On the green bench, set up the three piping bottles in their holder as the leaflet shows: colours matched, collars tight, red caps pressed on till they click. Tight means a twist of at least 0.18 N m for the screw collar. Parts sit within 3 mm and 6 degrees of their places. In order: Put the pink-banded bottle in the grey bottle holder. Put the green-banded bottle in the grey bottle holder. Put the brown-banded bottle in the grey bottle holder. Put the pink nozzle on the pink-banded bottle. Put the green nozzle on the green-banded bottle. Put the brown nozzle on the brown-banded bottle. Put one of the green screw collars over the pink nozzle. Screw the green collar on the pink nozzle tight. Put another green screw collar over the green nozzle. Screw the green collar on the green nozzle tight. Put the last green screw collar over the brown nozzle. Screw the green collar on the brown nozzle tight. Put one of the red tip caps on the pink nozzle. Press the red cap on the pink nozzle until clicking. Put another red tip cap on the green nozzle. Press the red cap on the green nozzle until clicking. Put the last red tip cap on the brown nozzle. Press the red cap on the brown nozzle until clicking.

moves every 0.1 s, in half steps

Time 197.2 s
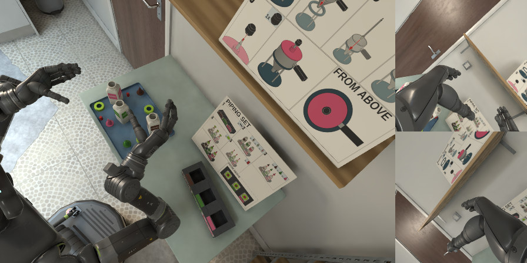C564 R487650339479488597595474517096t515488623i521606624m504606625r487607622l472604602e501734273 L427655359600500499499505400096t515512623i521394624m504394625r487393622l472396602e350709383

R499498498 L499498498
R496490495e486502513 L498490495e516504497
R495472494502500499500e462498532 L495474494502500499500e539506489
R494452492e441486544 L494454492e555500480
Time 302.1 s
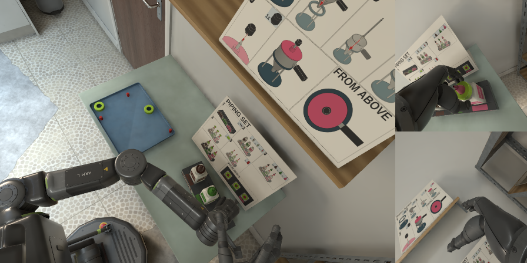C564 R545633263520489597594474478096t515488623i521606624m504606625r487607622l472604602e513724220 L558733279500600500432500427053t515487624i523419625m506419625r490460566l478462559e474689305

Ll500499501
hold
L496498502500500500500
Lt500499500i500501500m500501500
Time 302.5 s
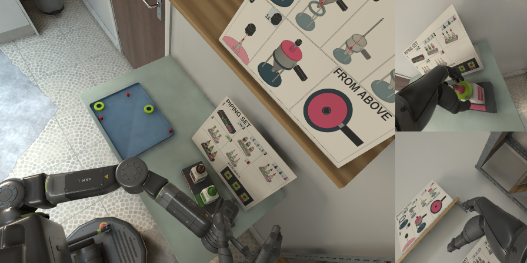C564 R545633263520489597594474478096t515488623i521606624m504606625r487607622l472604602e513724220 L557733279500600500442500418053t515487624i523419625m506419625r490460566l478461560e475689301

Lt500495500i500505500m500505500
hold
Lt500495500i500505500m500505500
Lt500496500i500505500m500505500
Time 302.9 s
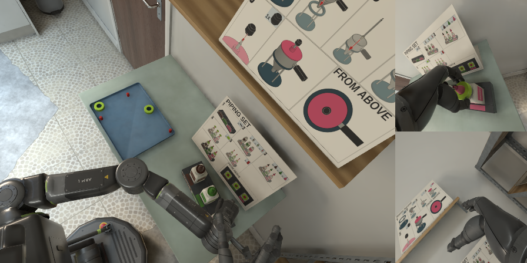C564 R545633263520489597594474478096t515488623i521606624m504606625r487607622l472604602e513724220 L557733278500600500442500418044t515483624i523424626m506424625r490460566l478461560e476689301

Lt499500500i500501500m500501500
Lt500492499i500504499m500503499r500500499l501500499
Lt501483497i499507499m500507498r500500497l501500497
L496498500500502500500t502477495i499510498m500509497
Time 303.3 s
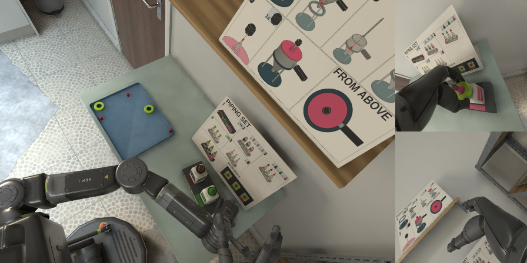C564 R545633263520489597594474478096t515488623i521606624m504606625r487607622l472604602e513724220 L557733278500600500442500418041t515481624i523425625m507425625r490460564l479461558e476689301

L496498502500530500500t502479495r500500497l501500497
L497498503500570500500t502478495i499512498m499511497r500500497l501500498
L497498503500600500500r500500497l500500498e467508598
L497498503498610501500r500500497l500500498
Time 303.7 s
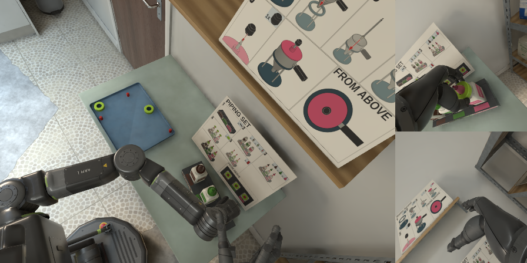C564 R545633263520489597594474478096t515488623i521606624m504606625r487607622l472604602e513724220 L557733279500600501412500453040t516481624i524425625m506426625r490460561l479461555e472690312

L496498502498612501500r500500497l500500498
L498498501497610499500
L497498499499606498500t500479495r500499498l500499498e480514538
L498498501499600498500e490504518
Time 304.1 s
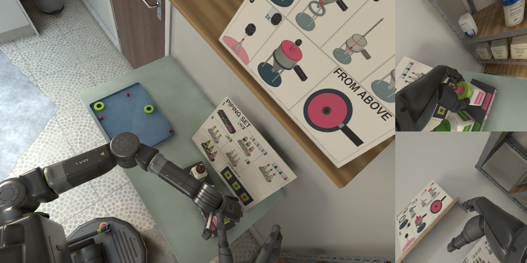C564 R545633263520489597594474478096t515488623i521606624m504606625r487607622l472604602e513724220 L557733279499600501403499523040t516481624i524425625m505426625r491460558l479460553e467693323

L498496501499596498500
L500498500498594501500r499499499l500499499
L500498500498592501500
L497498499498584501500e533492428
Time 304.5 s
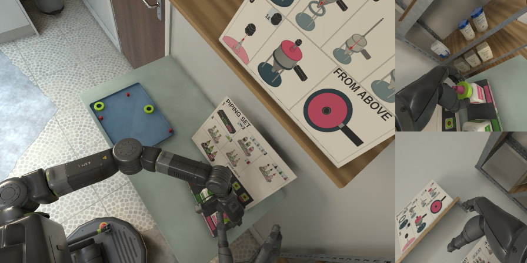C564 R545633263520489597594474478096t515488623i521606624m504606625r487607622l472604602e513724220 L558733279499600500434499575040t516481624i524425625m505426625r490459557l478459552e469696319

L497500499500570500500t499479495m501510497r500499499l500499499
L497498499501550497500e530468421
L497498497499528498500
L496496502
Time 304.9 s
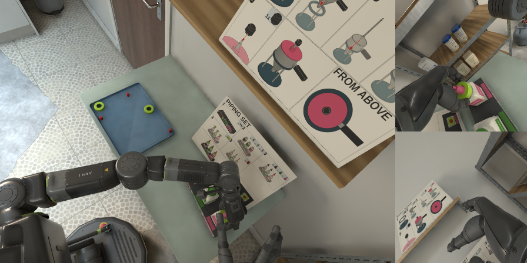C564 R545633263520488597594474478096t515488623i521606624m504606625r487607622l472604602e513724220 L558733279500600500458500591040t515481624i524426625m507426625r490458556l478458551e474691306

hold
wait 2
Lt501483497i499509498m500508498r500499500
Lt500493499i500504499m500503499
L496496500500502500500t500501500i500499500m500499500r500501500
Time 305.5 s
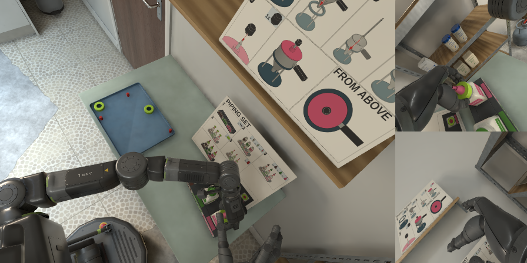C564 R545633263520489597594474478096t515488623i521606624m504606625r487607622l472604602e513724220 L558733279500600500458500591041t515482624i524426625m507426625r490457556l478458551e474691305

L496496500500498500500t500501500i500499500m500499500r500501500
L497496499502480499500t500501500i500498500m500498500
L496498502502460499500t500502500i500498500m500498500
L495498502500450500500t500504500i500495500m500495500r500500501l500500501
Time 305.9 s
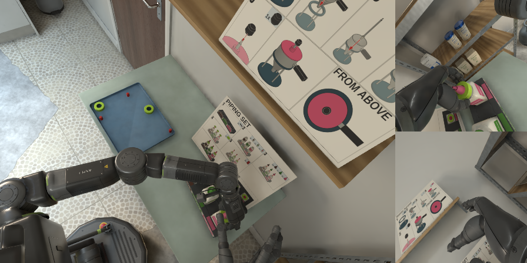C564 R545633263520488597594474478096t515488623i521606624m504606625r487607622l472604602e513724220 L558733279500600501448499585046t515484624i524423625m507423625r490458556l478458551e472692312

L494498501497446499500m500496500r500501502l500502504e474494564
L495498498499438498500t500502500r500501506l500501503
L496498500500424500500l500501504
L497498499500416500500
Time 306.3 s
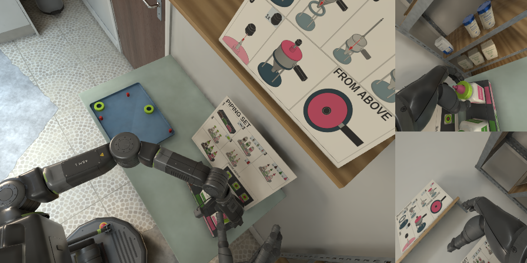C564 R545633263520489597594474478096t515488623i521606624m504606625r487607622l472604602e513724220 L557733279500600501418499557053t515487624i524419625m507419625r490459561l478459554e467689323

L497498499497410499500r500500502l501502504
L497498497499408498500r500500502e501476493
L497496499499402498500r500500502l501501503e516494473
L498498496500394500500r500500502
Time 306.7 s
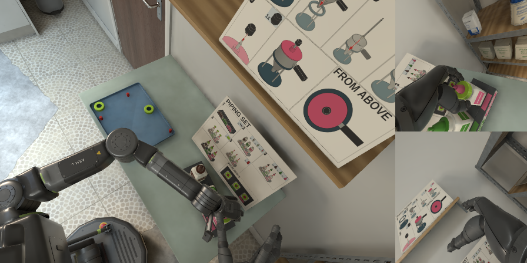C564 R545633263520489597594474478096t515488623i521606624m504606625r487607622l472604602e513724220 L557734279500600500400500500053t515487624i524419625m507419625r490459564l479461558e467684323

L499496498500384500500r500500502
L499496498500378500500e542506402
L497496497500394500500
L494500496500436500500
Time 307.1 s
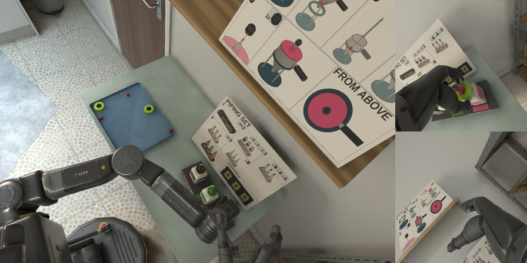C564 R545633263520489597594474478096t515488623i521606624m504606625r487607622l472604602e513724220 L558733278501600500427500432053t515487624i524419625m507419625r490459566l479461559e473684308

L496498500501474502500
hold
hold
Lt500498500i500502500m500502500
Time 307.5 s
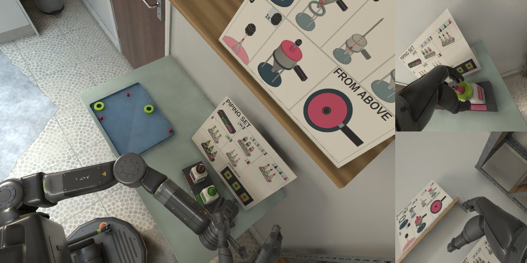C564 R545633263520489597594474478096t515488623i521606624m504606625r487607622l472604602e513724220 L557733279500600500435500424053t515487624i524419625m507419625r490459566l479461559e474684304

Lt500495500i500505500m500505500
Lt500495500
Lt500495500i500505500m500505500
Lt500496500i500505500m500505500
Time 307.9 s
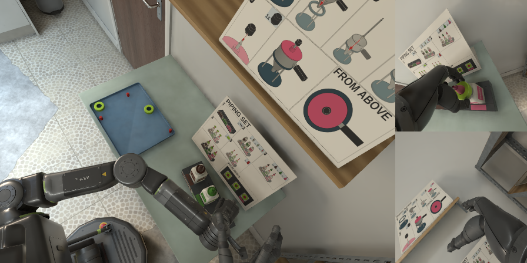C564 R545633263520489597594474478096t515488623i521606624m504606625r487607622l472604602e513724220 L557733278500600500435500424044t515483624i524424625m507424625r490459566l479461559e474684304

Lt500501500i500502500m499500500
Lt500493499i499503499m500502499
Lt501484497i499506499m500506498r500500497l500500498
L496498502500502500500t502477495i499510498m500510497l501500497
L498498501500536500500r500500497
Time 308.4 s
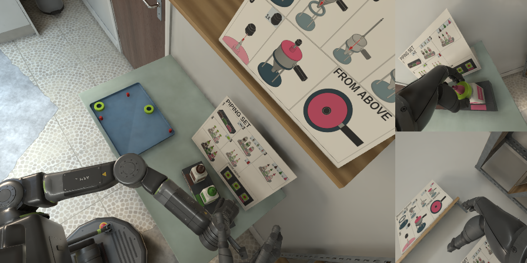C564 R545633263520489597594474478096t515488623i521606624m504606625r487607622l472604602e513724220 L557733278500600500435500424041t515481624i524425625m506425625r490459563l479461558e474684304

L498498501500580500500i499512498m499512497r500500497l501499497
L497498503500610500500i498512498e463508598
L495498504497620499500r500500497l500500498
L496498502497614499500t500479495m500510497r500500497l500500498e469516567
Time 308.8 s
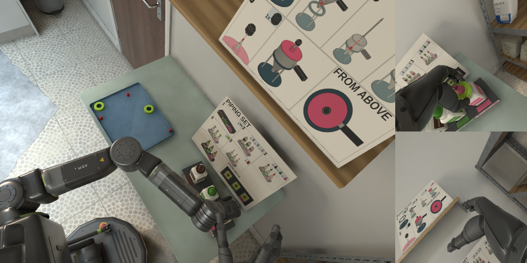C564 R545633263520489597594474478096t515488623i521606624m504606625r487607622l472604602e513724220 L557733279499600501403499476040t516481624i524426625m505426625r491459560l479460555e469686319

L498498501497606499500
L498498501499598498500r499499498l500499498
L498498501499596498500
L498498501500594500500
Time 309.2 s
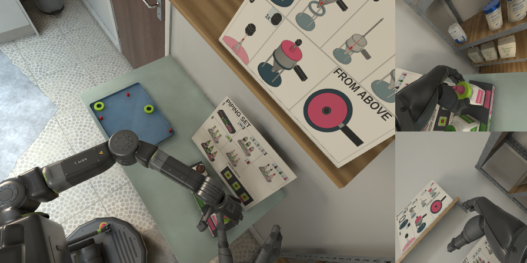C564 R545633263520489597594474478096t515488623i521606624m504606625r487607622l472604602e513724220 L557734279500600501409500542040t516481624i524426625m505426625r490459558l479460552e466692324

L497498499498584501500r500499499l500499499
L499498498500572500500
L498498501500562500500e528492439
L498498501500558500500t499479495r500499499
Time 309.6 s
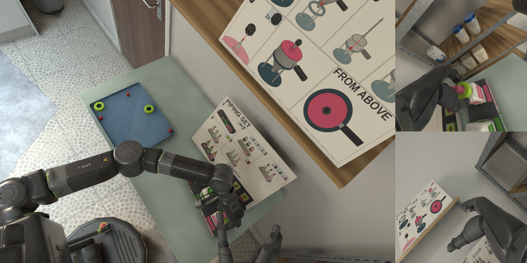C564 R545633263520489597594474478096t515488623i521606624m504606625r487607622l472604602e513724220 L558734279499600500441500580040t516481624i524426625m505426625r490458557l478459552e471694315

L498498501500546500500e527474420
L497498497499526498500
hold
L496498502502502499500
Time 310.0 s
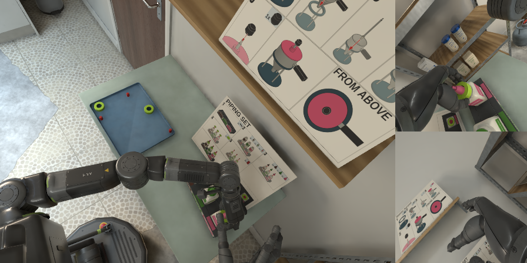C564 R545633263520488597594474478096t515488623i521606624m504606625r487607622l472604602e513724220 L558734279500600500459500591040t515481624i524426625m505426625r490457556l478459551e474691306

L496498502
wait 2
Lt500483497i499509499m501508498
Lt500493499i500503499m500503499
Lt500501500i500499500m499500500
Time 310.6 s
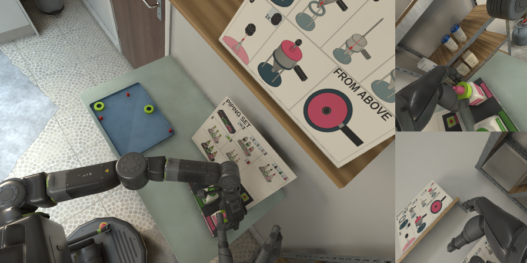C564 R545633263520489597594474478096t515488623i521606624m504606625r487607622l472604602e513724220 L558734279500600500459500591041t515482624i524426625m506426625r490457556l478459551e474691305

L496496502500498500500t500501500i500499500m499499500
L496496502500482500500t500501500i500498500m500498500
L496498502500462500500t500502500i500498500m500498500
L494500501500450500500t500504500i500496500m500496500r500500501l500500501
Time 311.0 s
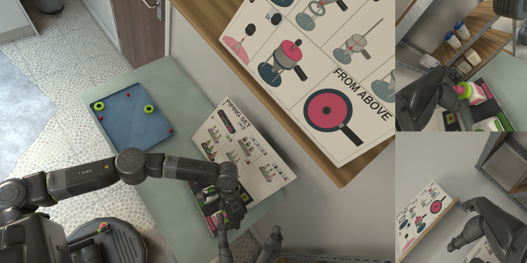C564 R545633263520489597594474478096t515488623i521606624m504606625r487607622l472604602e513724220 L558733279500600501449499586045t515484624i524423625m505423625r490457556l478459551e472692312

L496498500499448498500m501496500r500500503
L495496498499440498500r500501503l501502505e474482554
L497496497499426498500i500499500r500502506l500501504
L495498498500416500500r500502505l500501502
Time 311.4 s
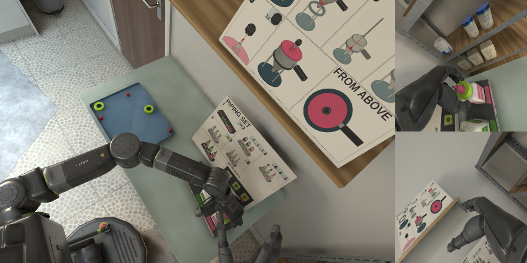C564 R545633263520489597594474478096t515488623i521606624m504606625r487607622l472604602e513724220 L558734279500600501419499559052t515487624i524420625m506420625r490459560l478460555e467689323

L497498499497410499500r500500504l500500502e489448509
L497498499497410499500r500500502e499456492
L497496499499408498500r500500502e512486477
L497498497500398500500l500500502
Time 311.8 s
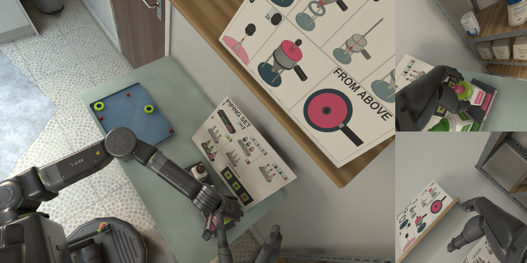C564 R545633263520489597594474478096t515488623i521606624m504606625r487607622l472604602e513724220 L557734279500600500400500503053t515487624i524420625m506420625r490459565l478460557e466681323

L499496498500386500500e536504429
L501496497500380500500r500500501e542524409
L498498496500388500500
L495500498500426500500l501501501
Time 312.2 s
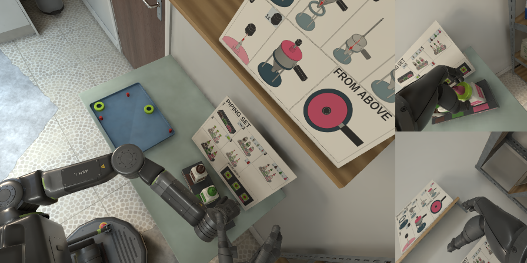C564 R545633263520489597594474478096t515488623i521606624m504606625r487607622l472604602e513724220 L558734278501600500424500435053t515487624i524420625m506419625r490460566l478460559e473684308

hold
L495498502501492502500
hold
hold
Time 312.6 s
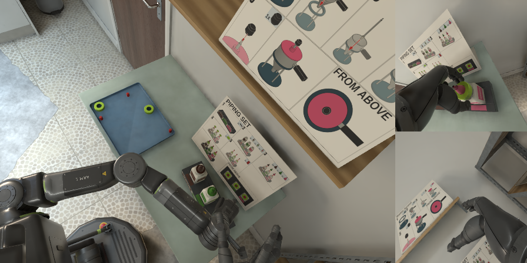C564 R545633263520489597594474478096t515488623i521606624m504606625r487607622l472604602e513724220 L557733279500600500435500424053t515487624i524420625m506419625r490460566l479461560e474685304

hold
hold
Lt500496500i500503500m500503500
Lt500495500i500505500m500505500
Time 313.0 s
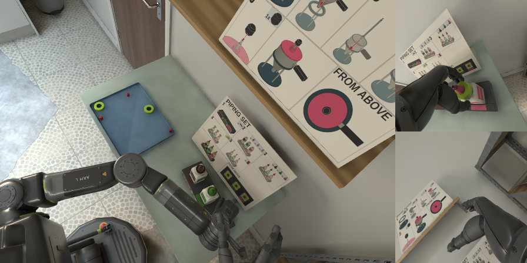C564 R545633263520489597594474478096t515488623i521606624m504606625r487607622l472604602e513724220 L557734278500600500435500424051t515487624i524420625m506420625r490460566l479461560e474685304

Lt500495500i500505500m500505500
Lt500496500i500505500m500505500
Lt501500500i500502500m500505500
Lt500499500i500501500m500501500
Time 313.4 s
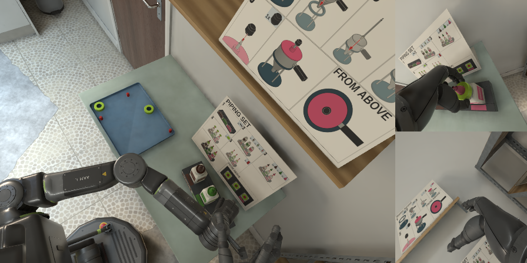C564 R545633263520489597594474478096t515488623i521606624m504606625r487607622l472604602e513724220 L557733279500600500435500424043t515484624i524425626m506426625r490460566l479461560e474685304

Lt501490499i499504499m500503499r500500499l500500499
Lt501481497i499508499m500506498r500500497l500500497
L497498499500510500500t502477495i499510498m500509497l501500497
L498498501500550500500t502479495r500500497
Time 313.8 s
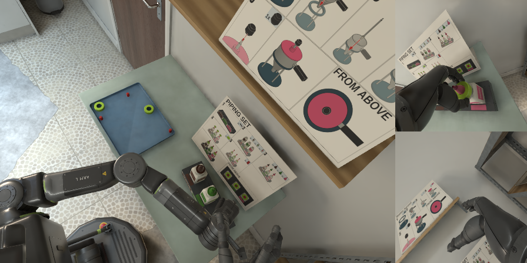C564 R545633263520489597594474478096t515488623i521606624m504606625r487607622l472604602e513724220 L558734278500600501431500427040t515481624i524425625m506426625r490460563l479461557e474685304

L496498502498590501500t502479495i499513498m500512497r500500497l501499497
L495500504498614501500
L496500502498618501500r500500497l500500498
L498500501499614498500t501479495r500500497l500500498e472520559
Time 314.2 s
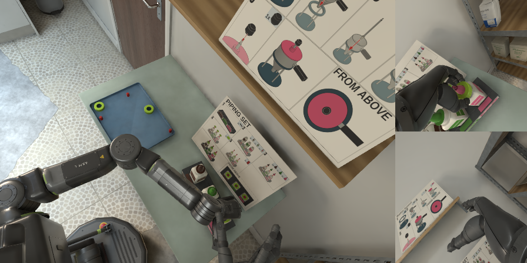C564 R545633263520489597594474478096t515488623i521606624m504606625r487607622l472604602e513724220 L557734279499600501400499491040t516481624i524426626m506426625r491460560l479460554e469688320

L497498499499604498500
L498498501499598498500m500511497r500499497l500499498
L498498501498596501500
L498498501498592501500
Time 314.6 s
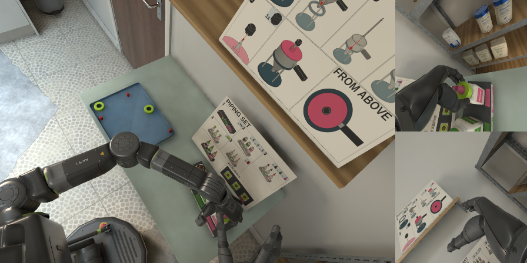C564 R545633263520489597594474478096t515488623i521606624m504606625r487607622l472604602e513724220 L558734279500600500415499553040t516481624i525426626m506426625r491459557l479459552e467693324

L497498499497580499500t500478495r499499499l500499499
L497498499499568498500
L497500499502558499500e529488437
L497500499503556501500t501478495r500498499
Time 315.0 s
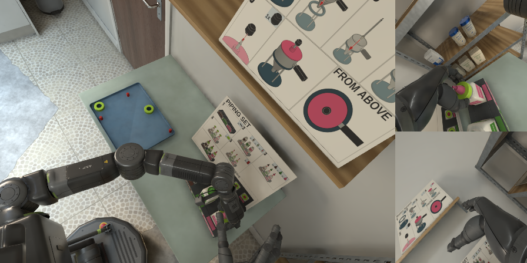C564 R545633263520489597594474478096t515488623i521606624m504606625r487607622l472604602e513724220 L558734279500600500447500585040t515481624i525426626m506426625r490458556l478459551e471695315

L497498499502542499500
L497498499500522500500
hold
hold
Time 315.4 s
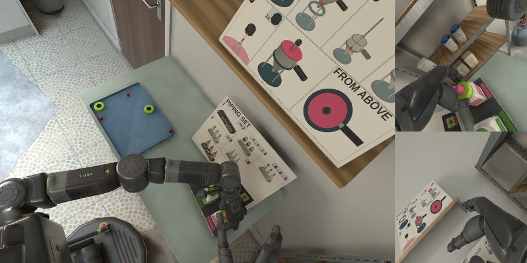C564 R545633263520489597594474478096t515488623i521606624m504606625r487607622l472604602e513724220 L558734279499600500459500591040t515481624i525426626m506426625r490457556l478459551e475692304

hold
Lt501484497i499508498m500508498
Lt500495500i500502500m500502500
L496498502499502498500t500501500i500499500m500499500
L496498502499498498500t500501500i500499500m500499500e501494508
L496498502500482500500t500501500i500498500m500498500
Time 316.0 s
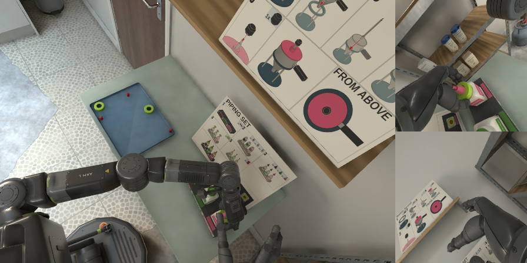C564 R545633263520489597594474478096t515488623i521606624m504606625r487607622l472604602e513724220 L558734279500600500458500591044t515484624i525425626m506425625r490457556l478459551e475692305

L496498502502462499500t500502500i500497500m500497500
L494498501500450500500t500505500i500493500m500494500r500501502l500501501
L494498501499448498500t500504500i499495500m500496500r500502504l500501503
L496496500499442498500t500502500i499498500r500503505l500501503
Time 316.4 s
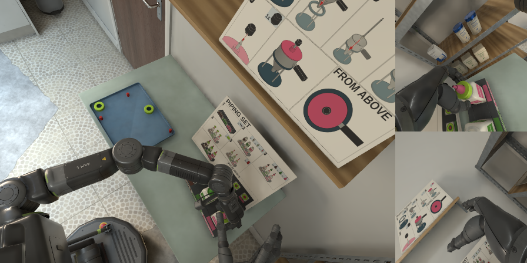C564 R545633263520489597594474478096t515488623i521606624m504606625r487607622l472604602e513724220 L558734279500600501432499573053t515488625i524419626m507420626r490458559l478460553e470692318

L497498499499428498500r500501506l501501505
L497496499498416501500t500499500l500500503e481458531
L497498499498412501500r500499503l500500503
L497498499500408500500r500500502e499464494
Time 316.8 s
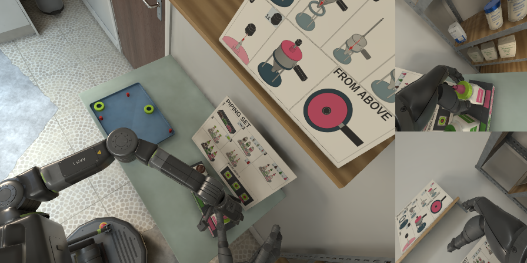C564 R545633263520489597594474478096t515488623i521606624m504606625r487607622l472604602e513724220 L557734279500600500404499528053t515487625i524419626m506420626r490459564l478460557e466685324

L497498497500404500500l500500502e512494477
L497496497499394498500r500501501
L499496498499386498500r500501501
L499496498500380500500l501501501e540506409
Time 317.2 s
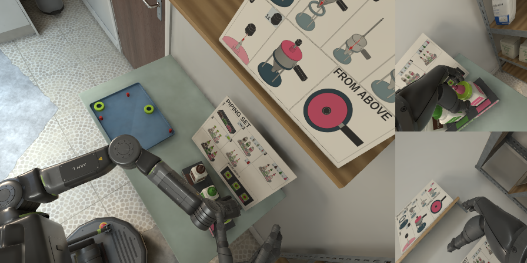C564 R545633263520489597594474478096t515488623i521606624m504606625r487607622l472604602e513724220 L557734279500600500409500459052t515487625i524419626m506420626r490460565l478460559e469683318

L497496497500388500500r500500501
L494500496501426502500
hold
L495500502501492502500
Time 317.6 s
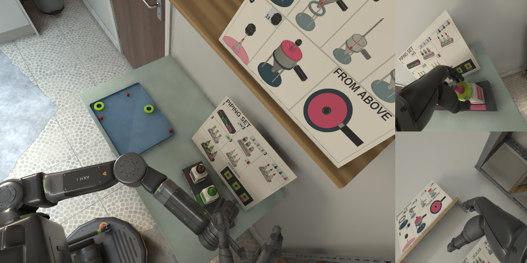C564 R545633262520488597594474478096t515488623i521606624m504606625r487607622l472604602e513724220 L557734278500600500434500425052t515487625i524419626m506420626r490460566l479461559e474685305

hold
L496498502500500500500
Lm500501500
Lt500495500i500505500m500505500
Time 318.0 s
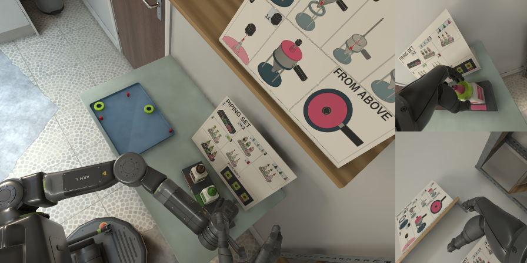C564 R545633263520489597594474478096t515488623i521606624m504606625r487607622l472604602e513724220 L557734278500600500434500425052t515487625i524419626m506420626r490460566l479461559e474685304

hold
Lt500495500i500506500m500506500
Lt500496500i500506500m500506500
Lt500499500i500502500m500501500
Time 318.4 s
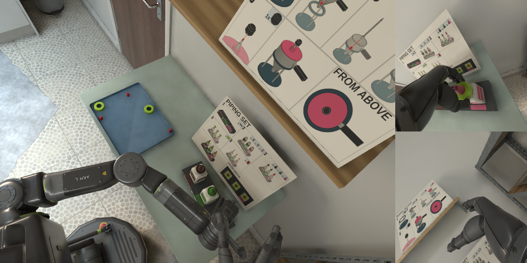C564 R545633263520489597594474478096t515488623i521606624m504606625r487607622l472604602e513724220 L557734278500600500434500425043t515483625i524425626m506426626r490460566l479461559e474685304

Lt501491499i499504499m500503499r500500499l500500499
Lt501482496i499507498m500507497r500500497l500500497
Lt502477495i499510498m499510497l501500497
L498498501500528500500i499511498r500500497
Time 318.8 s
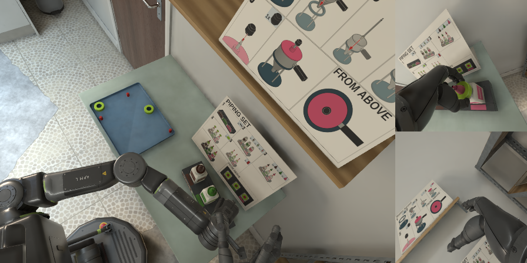C564 R545633263520489597594474478096t515488623i521606624m504606625r487607622l472604602e513724220 L557734278500600500434500425040t515481624i524425625m506426625r490460563l479461557e474685304

L498498501500570500500t501478495i499513498m500512497r500500497l501499498
L497498503500606500500r500500497l500500498e466510594
L496498502498620501500r500500497l500500498
L496498502498616501500r500500497l500500498e466518570
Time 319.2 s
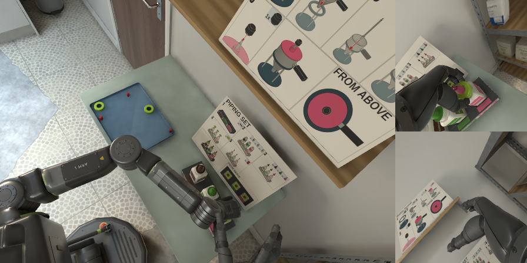C564 R545633263520489597594474478096t515488623i521606624m504606625r487607622l472604602e513724220 L557734279499600501401499483040t515481624i525426626m506426625r491460560l479461554e469686318

L498498501497608499500
L498498501499600498500r500499498l500499498
L499498498499596498500
L498498501498594501500
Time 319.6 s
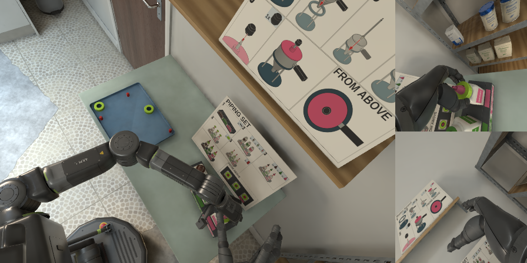C564 R545633263520489597594474478096t515488623i521606624m504606625r487607622l472604602e513724220 L558734279500600501412500547040t515481624i525426626m507427625r491459558l479460552e466692324

L497498499498586501500r499499499l500499499e521520460
L498498501500572500500
L499498498501558497500
L497498499500554500500r500499499l500499499e528484430
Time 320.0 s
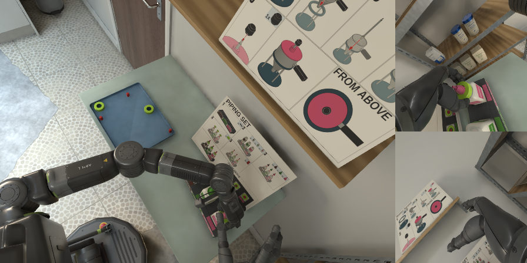C564 R545633263520489597594474478096t515488623i521606624m504606625r487607622l472604602e513724220 L558734279500600500442500582040t515481624i525426626m507427625r490459557l478459551e470695316

L497498499500550500500
L498498501500536500500
L497498499
hold
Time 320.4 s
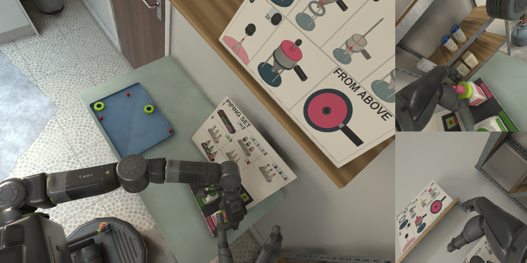C564 R545633263520488597594474478096t515488623i521606624m504606625r487607622l472604602e513724220 L558734279500600500460500592040t515481624i525426626m507427625r490458556l478458551e475691304

hold
Lt501482496i498509498m500509497r500499500
Lt500493499i499504499m500503499
Lt500501500i500499500m500499500r500501500
L496496500502498499500t500501500r500501500
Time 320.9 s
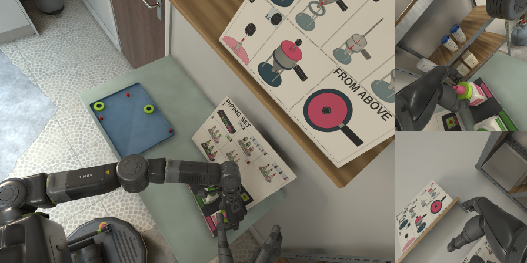C564 R545633263520489597594474478096t515488623i521606624m504606625r487607622l472604602e513724220 L558734279500600500460500592043t515483624i524425626m507425626r490458556l478458551e475691303

L496496502502482499500t500501500i500498500m500498500
L495498502500464500500t500501500i500498500m500498500e476506574
L495498502499452498500t500504500i500494500m500494500r500500501l500500501
L494498501499450498500t500504500r500500503l500502504
